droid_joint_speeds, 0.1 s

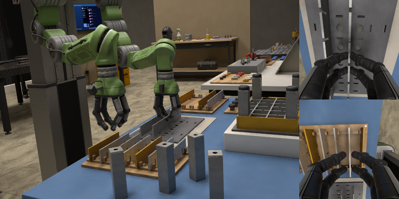R joints 26 -26 81 46 135 127 -71, 433 -369 109, 0 0 -100, -100 0 0, 10, tips 18 -13 146, 18 13 147, -18 13 146, -18 -13 146. L joints -32 10 26 66 134 129 -14, 468 -48 48, -2 0 -100, 100 0 -2, 0, tips 18 6 145, 18 -7 146, -18 -6 145, -18 6 145. Torso joints 791. Base. Camera 988 -1152 385, -46 86 -21, 89 46 -7

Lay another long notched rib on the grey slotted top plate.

[0.00, 0.00, 0.00, 0.00, 0.00, 0.00, 0.00, 0.92, 0.000, 0.000, 0.000, 0.000, 0.000, 0.000, 0.000, 0.000, 0.000, 0.000, 0.000, 0.000, 0.02, 0.02, -0.01, -0.02, 0.01, -0.01, -0.01, 1.00, 0.000, 0.000, 0.000, 0.000, 0.000, 0.000, 0.000, 0.000, 0.000, 0.000, 0.000, 0.000, 0.000, 0.000, 0.000, 0.00]
